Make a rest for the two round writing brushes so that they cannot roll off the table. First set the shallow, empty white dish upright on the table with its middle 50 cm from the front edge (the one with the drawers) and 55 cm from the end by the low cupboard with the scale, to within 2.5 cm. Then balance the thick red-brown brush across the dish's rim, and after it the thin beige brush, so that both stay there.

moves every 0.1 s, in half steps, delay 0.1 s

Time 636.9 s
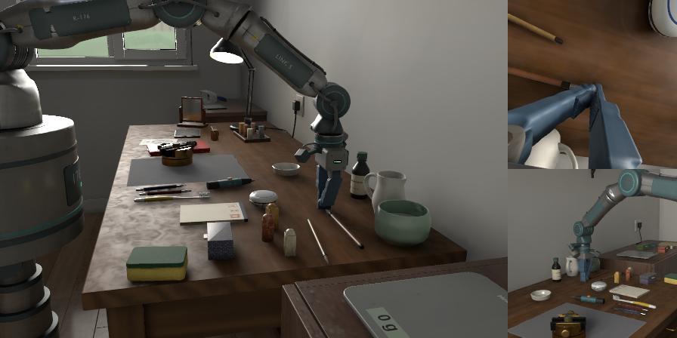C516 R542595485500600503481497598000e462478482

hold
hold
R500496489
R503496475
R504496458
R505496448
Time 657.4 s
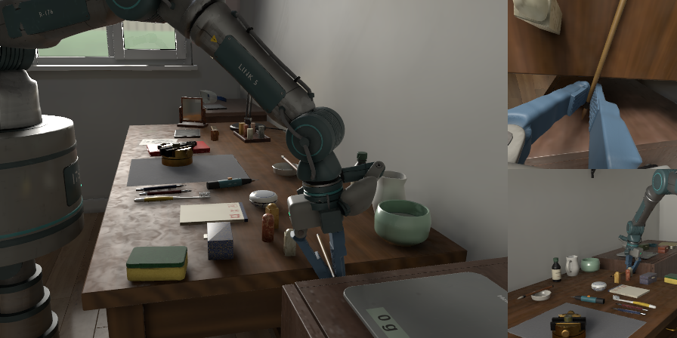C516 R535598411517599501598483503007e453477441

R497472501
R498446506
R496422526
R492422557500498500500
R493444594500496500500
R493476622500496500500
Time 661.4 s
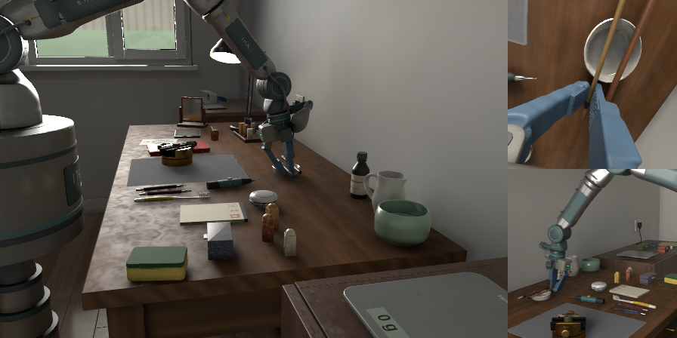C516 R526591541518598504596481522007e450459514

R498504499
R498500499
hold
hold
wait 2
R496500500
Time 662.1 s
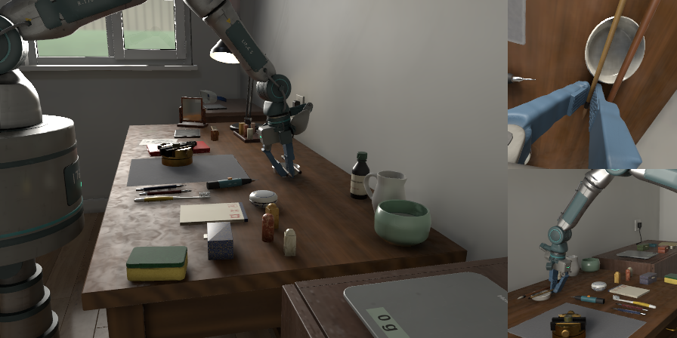C516 R526592541518598504596481522007e450460514

hold
hold
hold
R498496499500500500515
hold
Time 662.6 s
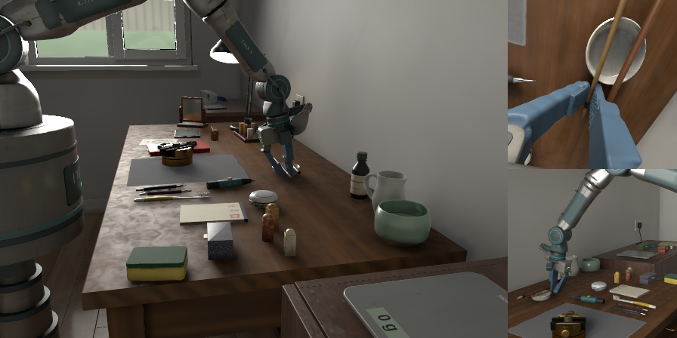C516 R525592541518598504596481522007e450460514

hold
hold
hold
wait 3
R503498499
R504496500
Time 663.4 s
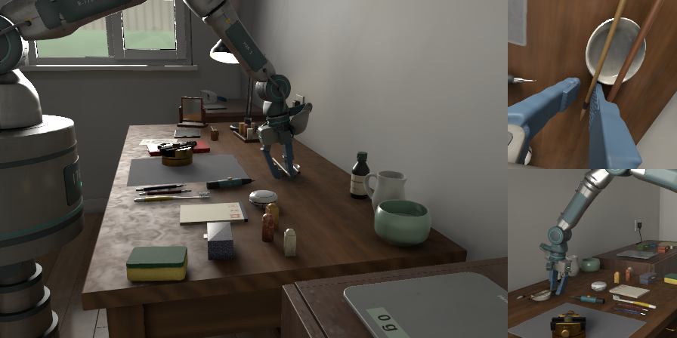C516 R525592541518598504596481522022e450460514

R501482498
R494466498
R493448497
R490438498
R490438498
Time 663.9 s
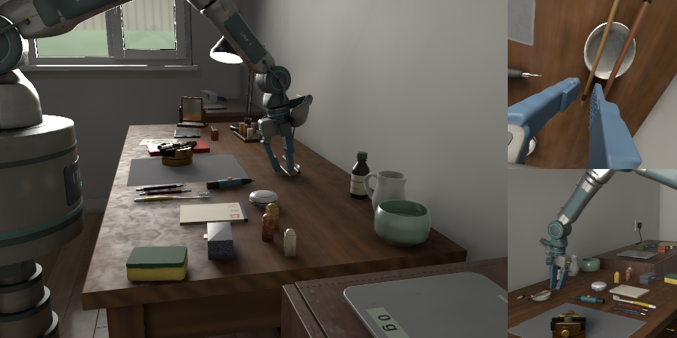C516 R525585541518598504596481522022e449456514

R491446496
R494468498
R498484499
R498498499
hold
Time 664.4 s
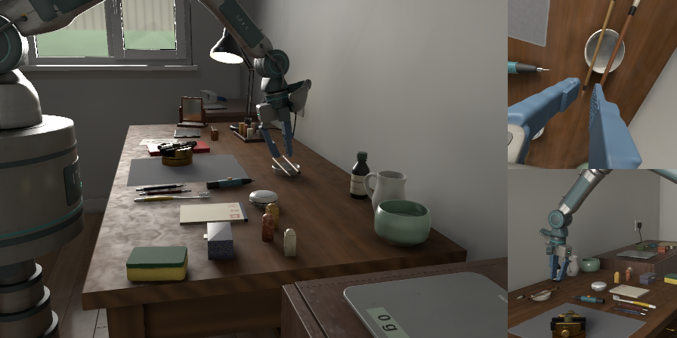C516 R524576541518598504596481522022e445449512

R495496496501500498540
R476484490501500498540
R453470483500500500540
R429456474500500500540
R416450469500500500530
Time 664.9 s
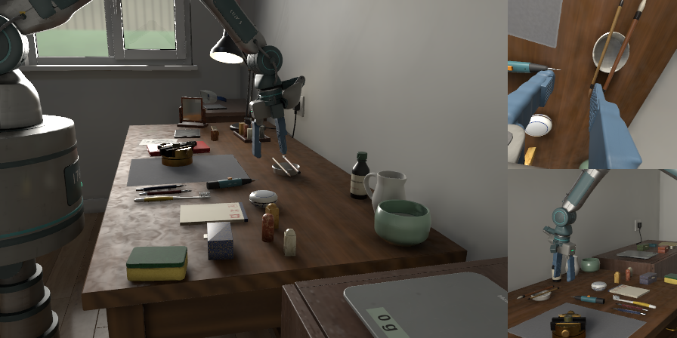C516 R518573538519598504596481522062e442444511

R416450469
R422456473
R440466478
R457474485
R478486491
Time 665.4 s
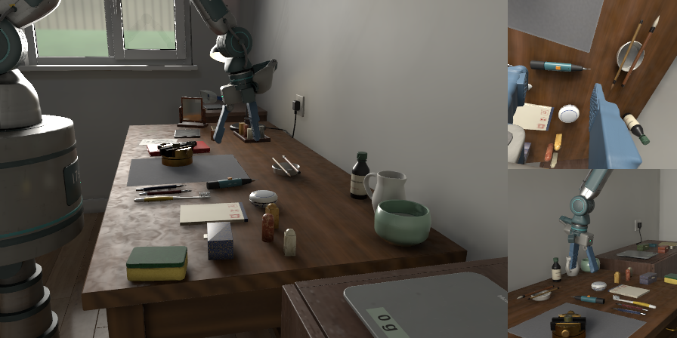C516 R500562532520598504595480522090e429427507

R491494496
hold
hold
hold
hold
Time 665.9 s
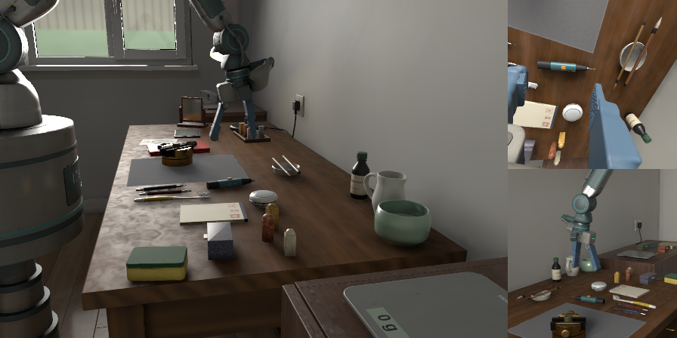C516 R498561531519598504596481522090e427425506

hold
hold
hold
hold
hold
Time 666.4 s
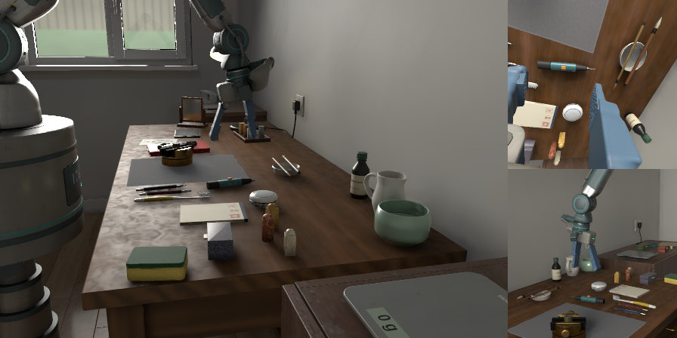C516 R498561531519598504596481522090e427425506

done
